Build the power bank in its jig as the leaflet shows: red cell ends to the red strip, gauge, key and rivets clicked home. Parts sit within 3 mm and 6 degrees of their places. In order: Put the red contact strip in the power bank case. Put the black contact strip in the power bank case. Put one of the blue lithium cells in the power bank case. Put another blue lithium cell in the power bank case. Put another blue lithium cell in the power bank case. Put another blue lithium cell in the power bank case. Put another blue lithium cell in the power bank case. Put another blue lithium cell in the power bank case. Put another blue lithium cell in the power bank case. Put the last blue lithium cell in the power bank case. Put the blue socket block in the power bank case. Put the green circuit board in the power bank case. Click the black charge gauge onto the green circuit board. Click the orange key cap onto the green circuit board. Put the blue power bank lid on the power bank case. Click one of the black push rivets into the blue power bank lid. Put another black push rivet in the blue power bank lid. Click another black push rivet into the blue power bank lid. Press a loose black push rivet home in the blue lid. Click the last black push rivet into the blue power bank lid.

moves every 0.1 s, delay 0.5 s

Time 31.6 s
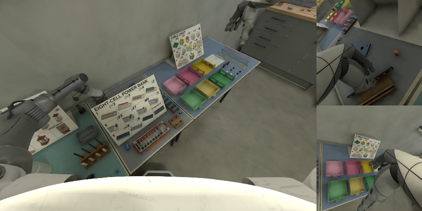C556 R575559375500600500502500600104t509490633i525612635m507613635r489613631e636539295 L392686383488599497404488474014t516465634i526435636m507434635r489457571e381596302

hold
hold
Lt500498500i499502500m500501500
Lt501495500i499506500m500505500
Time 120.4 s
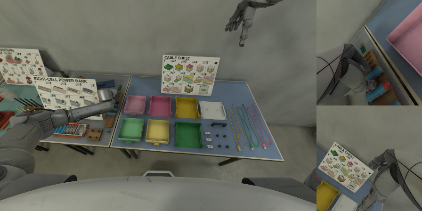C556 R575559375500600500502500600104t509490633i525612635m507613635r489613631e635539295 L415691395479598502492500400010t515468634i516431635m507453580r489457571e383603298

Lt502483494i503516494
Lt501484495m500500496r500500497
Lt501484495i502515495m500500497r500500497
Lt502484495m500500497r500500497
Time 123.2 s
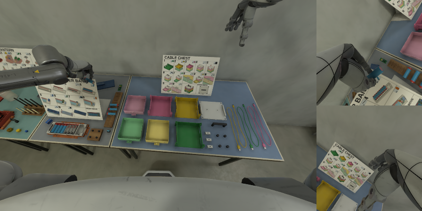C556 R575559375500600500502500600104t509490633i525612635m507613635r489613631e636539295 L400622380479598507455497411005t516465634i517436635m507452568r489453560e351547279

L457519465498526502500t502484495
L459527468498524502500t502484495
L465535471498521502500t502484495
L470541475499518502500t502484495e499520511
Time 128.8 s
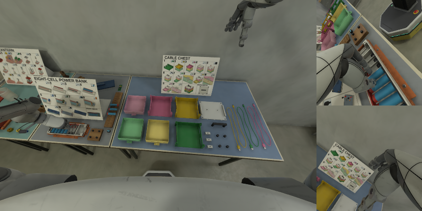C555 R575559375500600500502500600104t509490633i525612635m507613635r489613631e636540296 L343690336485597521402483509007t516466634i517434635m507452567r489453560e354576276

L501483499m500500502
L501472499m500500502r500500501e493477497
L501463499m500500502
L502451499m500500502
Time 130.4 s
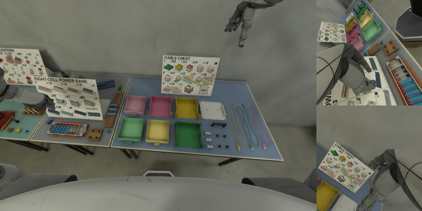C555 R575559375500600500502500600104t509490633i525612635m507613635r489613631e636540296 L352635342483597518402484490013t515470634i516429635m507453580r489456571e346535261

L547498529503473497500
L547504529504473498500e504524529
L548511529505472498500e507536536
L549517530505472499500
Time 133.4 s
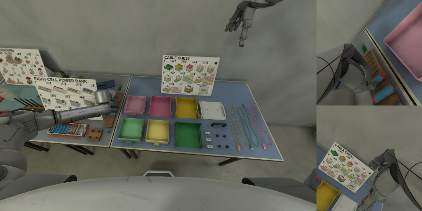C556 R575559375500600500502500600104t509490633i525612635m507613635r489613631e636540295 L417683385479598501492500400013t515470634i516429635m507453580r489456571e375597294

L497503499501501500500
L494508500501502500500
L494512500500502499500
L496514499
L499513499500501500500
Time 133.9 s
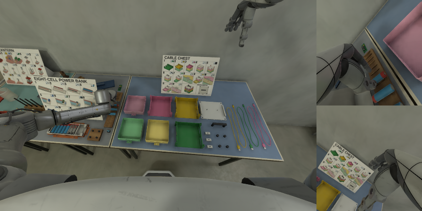C556 R575559375500600500502500600104t509490633i525612635m507613635r489613631e636540295 L417683385479598501492500400013t515470634i516429635m507453580r489456571e374597294

L500509499
L500505499
hold
hold
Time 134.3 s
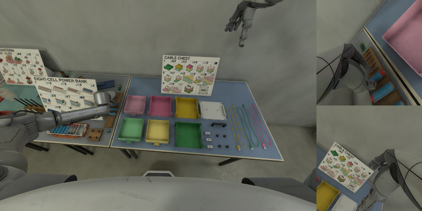C556 R575559375500600500502500600104t509490633i525612635m507613635r489613631e636540295 L415687385480598502490500401013t515470634i516429635m507453580r489456571e375599294

Li500501500
Lt500497500i500504500
Lt501496500i501505500
Li501505500
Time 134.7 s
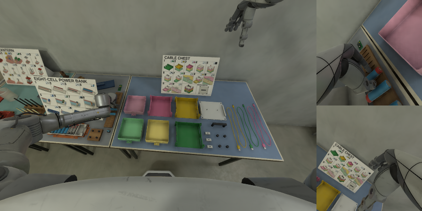C556 R575559375500600500502500600104t509490633i525612635m507613635r489613631e636540295 L415691385479598502489500401013t515470634i516429635m507453580r489456571e377601293

Lt501497500i501505500
Lt500502500i500505500
Lt500499500i500503499
Lt501491498i501508497m500500498r500500498
Lt501483495i502513495m500500496r500500497
Lt502482494i503515494r500500497
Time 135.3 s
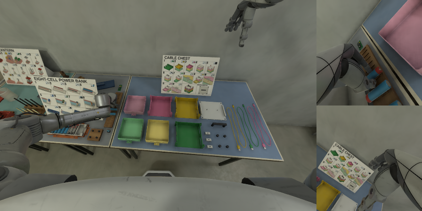C556 R575559375500600500502500600104t509490633i525612635m507613635r489613631e636540295 L415691385479598502489500401008t516467634i517433636m507453580r489456571e377601293

Lt502482494i503516494m500500497r500500497
Lt501483495m500500497r500500497
Lt501483495m500500497r500500497
Lt501483495m500500497r500499497
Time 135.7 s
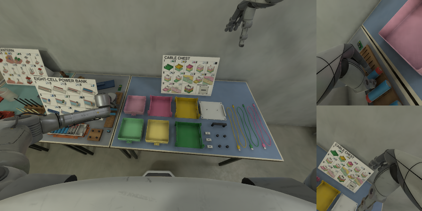C556 R575559375500600500502500600104t509490633i525612635m507613635r489613631e636540295 L415691385479598502489500401006t516467634i517436635m507453580r489456571e377601293

Lt501483495m500500497r500499497
Lt501483495m500500497r500499497
L500494499t501483495m500500497r500499497
L500486499t501483494m500500497
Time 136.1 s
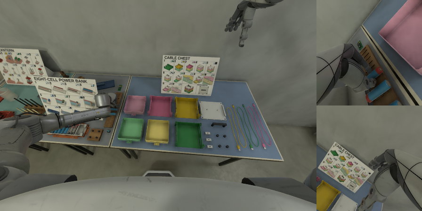C556 R575559375500600500502500600104t509490633i525612635m507613635r489613631e636540295 L415691385479598502489500401005t516465634i518437635m507452575r489456566e377601293

L504476499t502483494m500499497r500499499
L509469499t502483494e492483506
L508459499t502483495e490477508
L506452498t502483495e488472508
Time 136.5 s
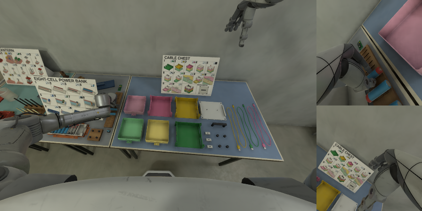C556 R575559375500600500502500600104t509490633i525612635m507613635r489613631e636540295 L415691385479598502489500401005t516465634i518437635m507452571r489455563e377601293

L503446499t502483495e487469507
L501444499t502483495e487468505
L500444499t502483494e489468505
L500444499t502483494e490466505
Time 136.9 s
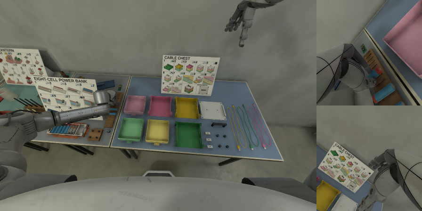C556 R575559375500600500502500600104t509490633i525612635m507613635r489613631e636539295 L416682385480598503489501401005t516465634i518436635m507451568r489454560e374597294

L500443499t502483494e491465505
L500443500t502483495e493468504
L500446500t502483495e495469504
L500449499t502483495e497470505
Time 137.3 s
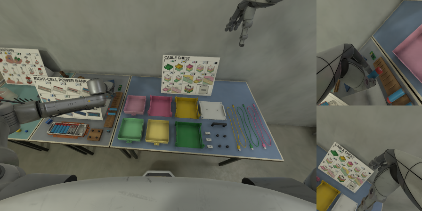C556 R575559375500600500502500600104t509490633i525612635m507613635r489613631e636539295 L418660385479598503489501401005t516465634i518437635m507451568r489454560e367584295

L500459499t502483495i502515495
L500470499t502483494
L500483499t502483494
Lt502484494i502516494
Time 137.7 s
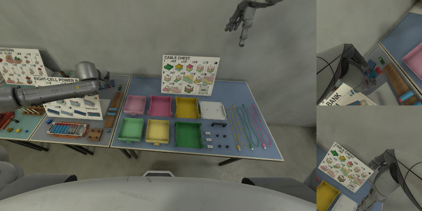C556 R575559375500600500502500600104t509490633i525612635m507613635r489613631e636539295 L418636385480598503489501401005t516465634i518436635m507451568r489454560e362569296

Lt502484495
Lt502484495
Lt502484495
Lt502484495 B505496500
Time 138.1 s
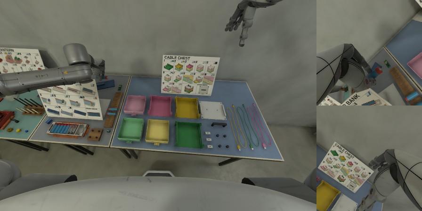C556 R575559375500600500502500600104t509490633i525612635m507613635r489613631e635539295 L418619385479598503489500401005t516465634i517436635m507451568r489454560e360559296

Lt502484495 B514490500
Lt502484495 B522485500
Lt502484495 B522484500
Lt502484495 B514490500
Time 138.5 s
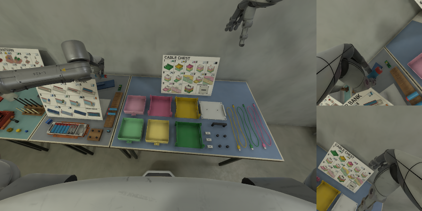C556 R575559375500600500502500600104t509490633i525612635m507613635r489613631e636539295 L418617385479598502489500401005t516465634i517436635m507451568r489454560e361558296

Lt502484495
Lt502484495
Lt502484495
Lt502484495
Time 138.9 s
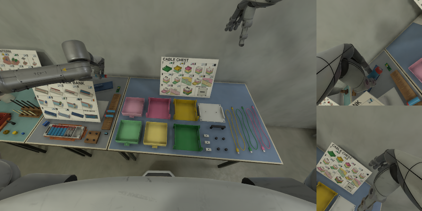C555 R575559376500600500502500600104t509490633i525612635m507613635r489613631e635540296 L418617386480598502489500401005t516465634i517436635m507451568r489454560e361558297

Lt502484495
Lt501484495
Lt501484495
Lt501484495
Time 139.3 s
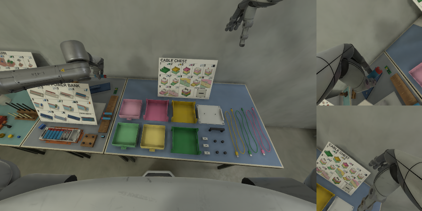C556 R574558374500600500502500600104t509490633i525612635m507613635r489613631e636539295 L417617384479598502489500401005t516465634i517436635m507451568r489454560e360558295

Lt501483494
Lt501483494
R500500499 L500500499t501484495
R501503501 L501502501t501484495
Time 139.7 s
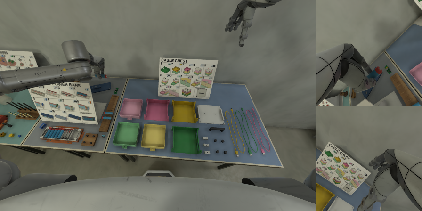C556 R575559375500600499502501600104t509490633i525612635m507613635r489613631e635539295 L418618385479598502489500401005t516465634i517436635m507451568r489454560e360558296

Lt501484495
R500500499 Lt501484495
Lt501484495
Lt501484495
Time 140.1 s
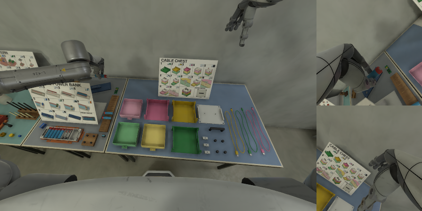C555 R575559375500600500502500600104t509490633i525612635m507613635r489613631e636539296 L418617385479598502489500401005t516465634i517436635m507451568r489454560e361558297

Lt501484495
Lt501483495
Lt501483494
Lt501483494e502490505
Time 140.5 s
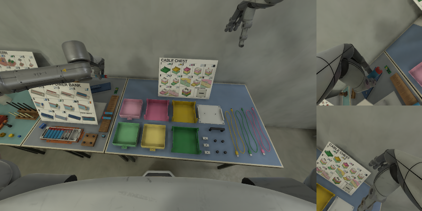C556 R575560375500600500502500600104t509490633i525612635m507613635r489613631e635540295 L418618385479598502489500401005t516465634i517436635m507451568r489454560e360558296

Lt501484494e501483504
Lt501484495
Lt501484495
Lt501484495e502499503
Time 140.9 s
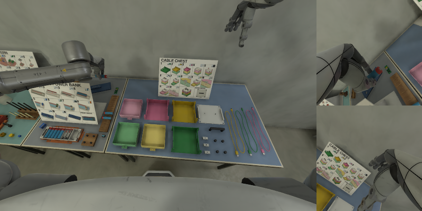C556 R575559375500600500502500600104t509490633i525612635m507613635r489613631e636540295 L418618385479598502489500401005t516465634i517436635m507451568r489454560e361558296

Lt501483495
Lt501483495
Lt501483495
L498500497500499500500t501483494
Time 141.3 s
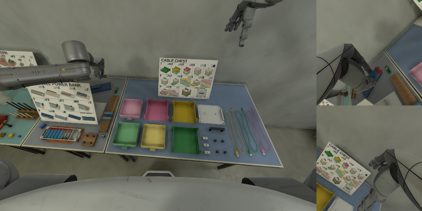C556 R575559375500600500502500600104t509490633i525612635m507613635r489613631e636540295 L418618385479598502489500401005t516465634i517436635m507451568r489454560e361554297

L491503491501494500500t501483494
L481507484501488500500t501483494
L469512475502482500500t501484495
L460516469503477500500t500484495
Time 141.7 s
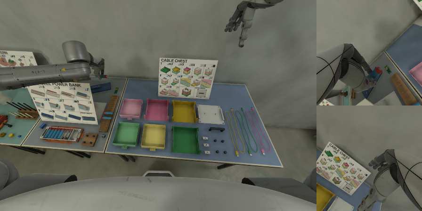C556 R575560375500600500502500600104t509490633i525612635m507613635r489613631e636540295 L418618385479598502489500401005t516465634i517436635m507451568r489454560e361553297

L455519465503473501500t500484495e488503478
L453519463503471502500t500484494
L453519463502471502500t500483494
L453520463502471502500t500483494
